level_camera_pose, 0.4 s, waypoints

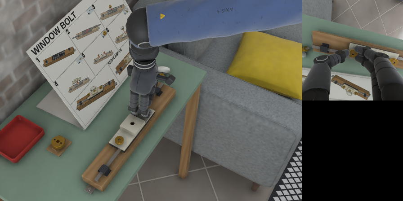R -16 925 740, 0 100 0, -37 0 -93, 13, tips 0 -20 176, 15 14 177, -15 17 178. Base. Camera 992, 0 77 64, 100 0 0
R496731435500600500463500407013t500500500i500500500m500500500 B500500500

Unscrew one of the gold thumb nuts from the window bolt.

R495731435499600500547501412000t500517493i500493497m500489496
